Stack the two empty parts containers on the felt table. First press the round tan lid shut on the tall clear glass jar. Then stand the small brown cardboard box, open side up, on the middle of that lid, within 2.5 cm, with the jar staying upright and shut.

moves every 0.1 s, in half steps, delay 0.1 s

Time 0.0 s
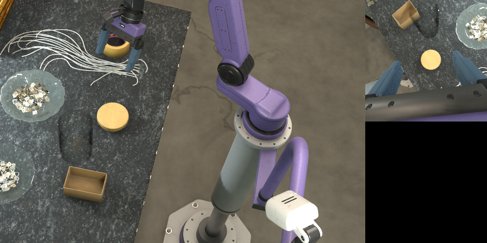C557 R498846514477587456418507557094e556753513

hold
R502512501498502504500
R504532500494508506500
R511554501489514512500
R514574503488518518500
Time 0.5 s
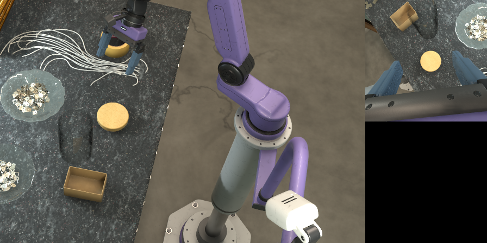C557 R498851514472584454420506560094e555754514

R518584505486522522500
R518588505484522521500
R517590507484522521500
R517592507486524522500
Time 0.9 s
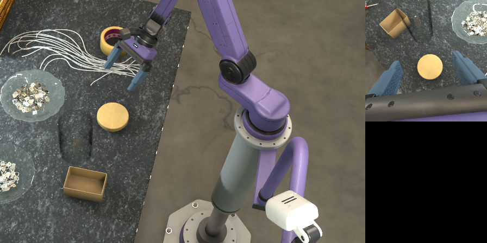C557 R503873515449571451432502574094e544767532

R514590508488522523500
R512584507490520519500
R511572506492514514500
R505552503
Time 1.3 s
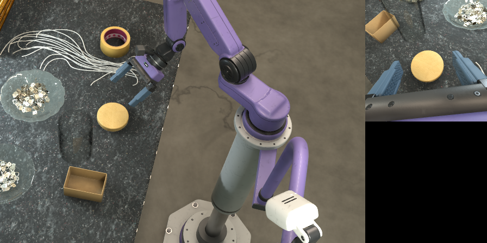C557 R506891516432558454444500583094e537792551

R504532500
hold
hold
hold
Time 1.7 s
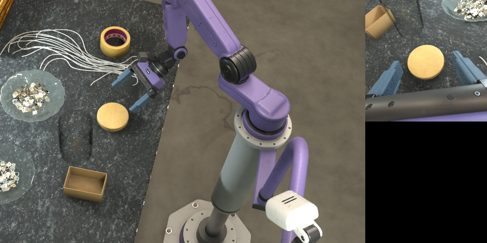C557 R506895516432557455444499583094e536796553

hold
R504514497504500493500
R507532495508502486500
R509548496512502482500
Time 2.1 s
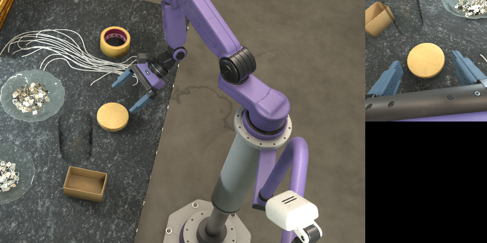C557 R507899516435562457445500583094e534797551

R510556499514500478500
R505558498512500482500
R498552495508500489500
R490534493506500494500
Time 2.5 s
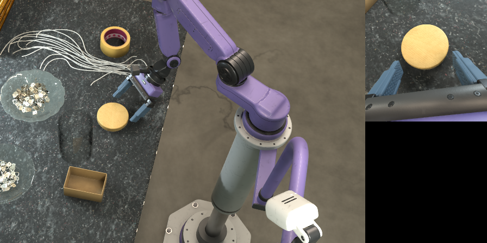C557 R508911515443573462445500583094e528804548

R485516490
R487506491
R490502493
R493500496
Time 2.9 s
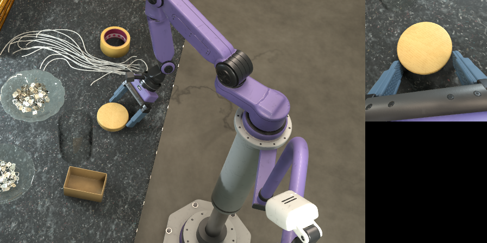C557 R505913513444574463445500583094e525805545

hold
R500500500
R500500500500500500490
R500500500500500500490
R500500500500500500492
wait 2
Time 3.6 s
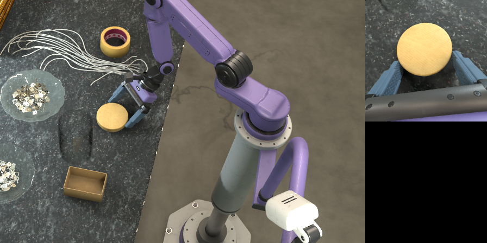C557 R505913513444574463445500583093e525805544

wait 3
R500500500500500500490
hold
hold
R499484497
R497466496
R496444495
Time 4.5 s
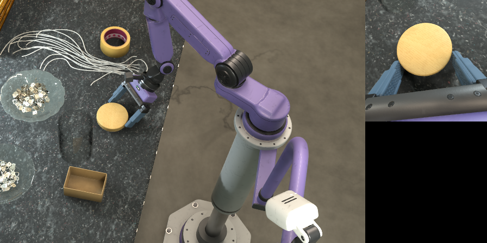C557 R505911512444574463445500583092e525801543

R493426492
R492414489
R491406488
R489404487
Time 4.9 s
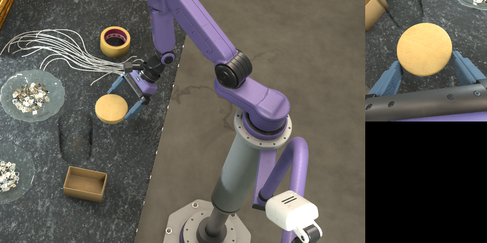C557 R503894511444575464445500583092e530781535

R486404483
R479408475
R470416463
R457438449
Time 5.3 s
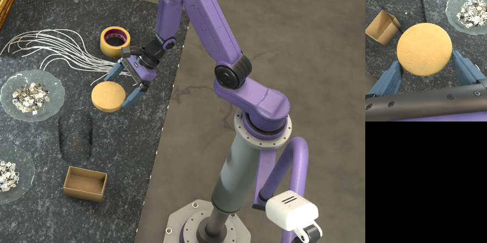C557 R499873506444575464445500583092e541762518

R447462437
R441484432
R441502432
R450512441
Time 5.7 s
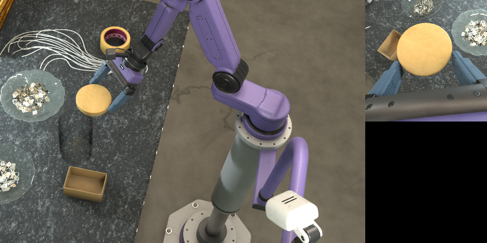C557 R487866492445575463445500583092e538760504

R461512454
R475510471
R484508482
R493504492
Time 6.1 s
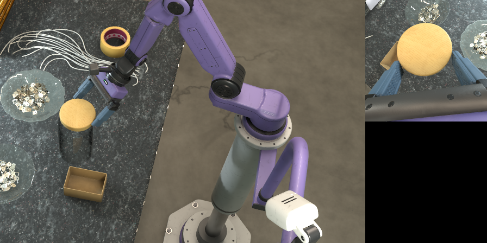C557 R480869483444575463445500583092e532762498

hold
hold
R500502500
R500504500
